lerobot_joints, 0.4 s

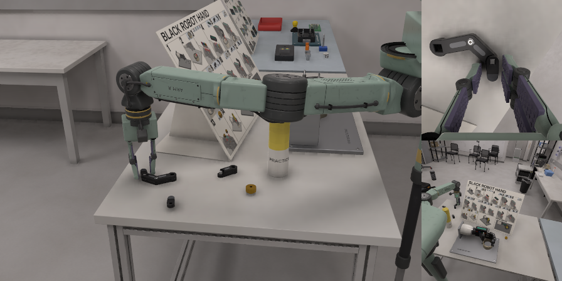R joints -41 98 95 61 80 90 -131, 869 124 27, 0 -1 -100, 93 37 0, 30. Torso joints 620. Base. Camera 512 1155 609, 15 -89 -43, -99 -16 -2
{"j1.pos": -41.4, "j2.pos": 98.2, "j3.pos": 94.6, "j4.pos": 60.6, "j5.pos": 80.3, "j6.pos": 89.8, "j7.pos": -130.6, "grip.pos": 25, "t1.pos": 620.1, "forward.pos": 0.0, "left.pos": 0.0, "turn_left.pos": 0.0}

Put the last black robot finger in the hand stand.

{"j1.pos": -41.3, "j2.pos": 98.8, "j3.pos": 94.2, "j4.pos": 60.4, "j5.pos": 80.0, "j6.pos": 90.5, "j7.pos": -130.3, "grip.pos": 24, "t1.pos": 620.1, "forward.pos": -0.1, "left.pos": -0.1, "turn_left.pos": 0.0}
